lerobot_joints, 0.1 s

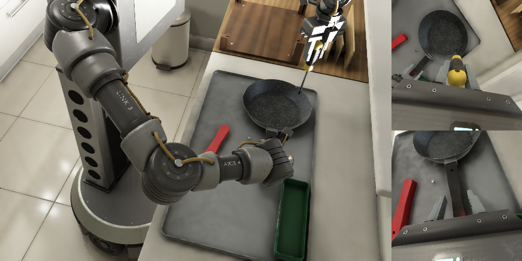R joints 69 29 -87 80 -53 19 -142, 535 -72 43, -14 69 -71, 98 20 0, 50. L joints 119 19 -120 98 -67 24 122, 544 182 240, 0 2 -100, 69 72 1, 33. Torso joints 745. Base. Camera 588 -800 941, -24 61 -76, 90 43 6
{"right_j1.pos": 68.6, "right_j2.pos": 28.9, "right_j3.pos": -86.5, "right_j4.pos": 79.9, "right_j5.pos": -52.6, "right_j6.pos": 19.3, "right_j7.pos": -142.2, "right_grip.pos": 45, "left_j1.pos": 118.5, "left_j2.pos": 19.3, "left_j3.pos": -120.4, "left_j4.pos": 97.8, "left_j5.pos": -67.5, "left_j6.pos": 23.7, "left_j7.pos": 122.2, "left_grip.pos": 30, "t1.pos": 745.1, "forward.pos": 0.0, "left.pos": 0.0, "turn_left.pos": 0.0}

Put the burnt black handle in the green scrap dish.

{"right_j1.pos": 68.6, "right_j2.pos": 28.9, "right_j3.pos": -86.5, "right_j4.pos": 79.8, "right_j5.pos": -52.5, "right_j6.pos": 19.4, "right_j7.pos": -142.3, "right_grip.pos": 9, "left_j1.pos": 118.6, "left_j2.pos": 19.3, "left_j3.pos": -120.4, "left_j4.pos": 97.8, "left_j5.pos": -67.5, "left_j6.pos": 23.7, "left_j7.pos": 122.2, "left_grip.pos": 21, "t1.pos": 745.2, "forward.pos": 0.0, "left.pos": 0.0, "turn_left.pos": 0.0}
